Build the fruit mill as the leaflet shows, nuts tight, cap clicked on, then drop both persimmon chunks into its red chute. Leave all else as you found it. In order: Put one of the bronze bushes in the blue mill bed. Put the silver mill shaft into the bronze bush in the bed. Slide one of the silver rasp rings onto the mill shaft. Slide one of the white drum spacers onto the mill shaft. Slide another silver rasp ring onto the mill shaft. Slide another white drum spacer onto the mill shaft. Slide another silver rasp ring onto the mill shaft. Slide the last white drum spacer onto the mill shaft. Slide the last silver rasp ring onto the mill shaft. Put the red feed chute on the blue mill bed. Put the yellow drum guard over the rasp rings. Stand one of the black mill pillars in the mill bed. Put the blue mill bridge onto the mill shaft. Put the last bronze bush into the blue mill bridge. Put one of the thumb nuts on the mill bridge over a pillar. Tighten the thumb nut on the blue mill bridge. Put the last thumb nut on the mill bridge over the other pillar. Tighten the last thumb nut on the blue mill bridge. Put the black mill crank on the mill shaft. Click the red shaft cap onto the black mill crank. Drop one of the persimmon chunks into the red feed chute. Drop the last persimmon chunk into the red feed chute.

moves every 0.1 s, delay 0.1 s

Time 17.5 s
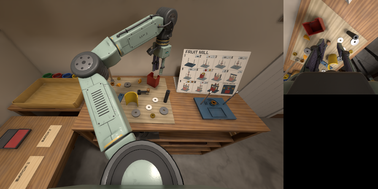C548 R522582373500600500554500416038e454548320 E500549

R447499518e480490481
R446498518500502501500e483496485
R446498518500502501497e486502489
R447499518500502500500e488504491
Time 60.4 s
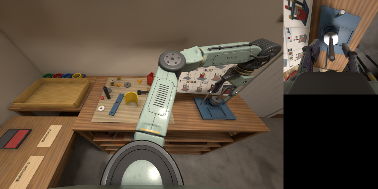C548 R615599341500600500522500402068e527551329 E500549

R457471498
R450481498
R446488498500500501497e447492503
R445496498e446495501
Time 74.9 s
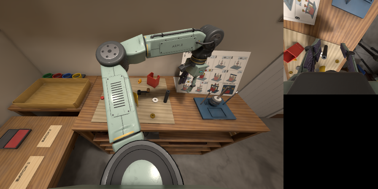C548 R559592349500600500530500404059e472542326 E500549

R444507518e458509483
R446507518500500501500e463510483
R446506521e467509483
R446506523500500501503e470509483
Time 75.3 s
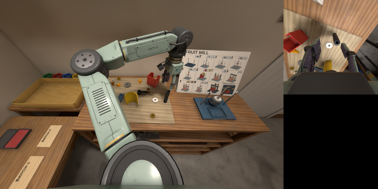C548 R537594356500600500530499404062e455546320 E500549

R448506524e474510485
R449507526e477509485
R449507528
R451506528500500500504
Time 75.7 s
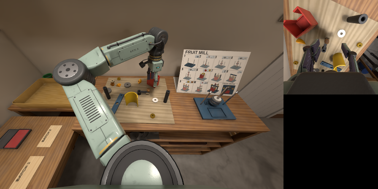C548 R514597366500600499530499404065e443551313 E500549

R449506529e487508491
R450506528e490506492
R451506528501500501500e493506495
R450509529e495509498
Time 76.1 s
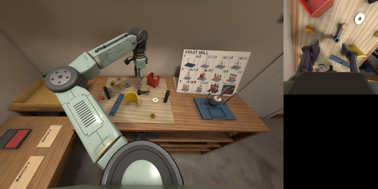C548 R494600378501600499529499404069e437554309 E500549

R453516528e496510499
R459525524501500501503e497513501
R473536515e496517501
R488542507e495521500
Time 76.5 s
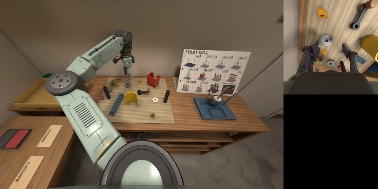C548 R474606389500600499529499404069e436559309 E500549

R498536502e496518500
R501524500e497511499
R501511500
hold
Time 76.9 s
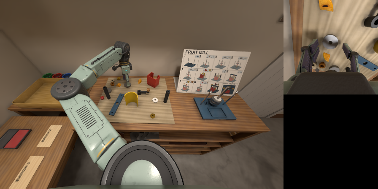C548 R471620391500600500529500404072e434566309 E500549

hold
hold
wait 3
R500506500
R500512501
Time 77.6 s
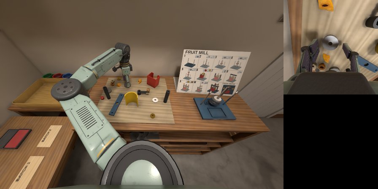C548 R471621391499600500529500404072e434566309 E500549

R500514501
R500511501500500499473
R500507500
hold
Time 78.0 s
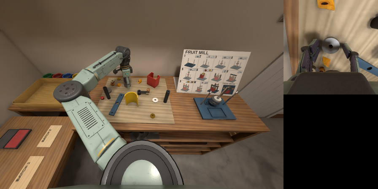C548 R471626391500600500529500404069e434569309 E500549

hold
R500500500
hold
hold
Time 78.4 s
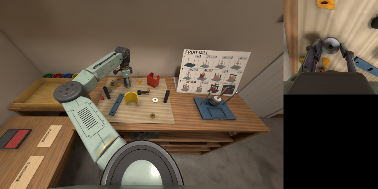C548 R471627391500600500529500404054e433570309 E500549

hold
hold
R501490500
R504479499
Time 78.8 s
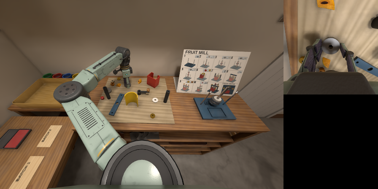C548 R471627391500600500529500404054e433570309 E500549

R513468495e503481500
R524463491
R536464488500502501500
R543470486499503500500e512483508
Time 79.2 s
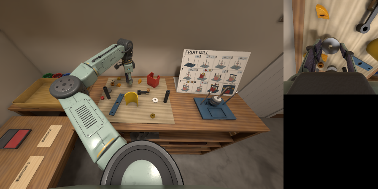C548 R478613388500600500529500404054e435563309 E500549

R548476484499505500500e514486510
R551480483499506500500e516487511
R553484483500506500500e517490512
R552486483500506499500e518492513
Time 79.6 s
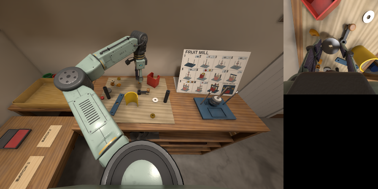C548 R498603382499600500522500402054e440557313 E500549

R553487482500506499500e521491514
R552488482499506500500e524491515
R553488482499506500500e527492516
R552489483500506499500e528491515
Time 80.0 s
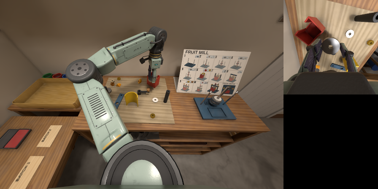C548 R520598374499600500513500401054e449553319 E500549

R553489483500506499500
R552488483500506500500
R553488482500506500500e536492514
R553488482500506499500e537490512
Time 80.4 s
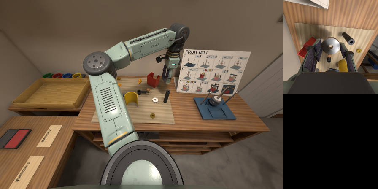C548 R542593367499600500505500400054e462550325 E500549

R554488482500506499500e540491511
R554488482500506500500e543492510
R553489482500506500500e544493508
R551488483500505499500e543493505
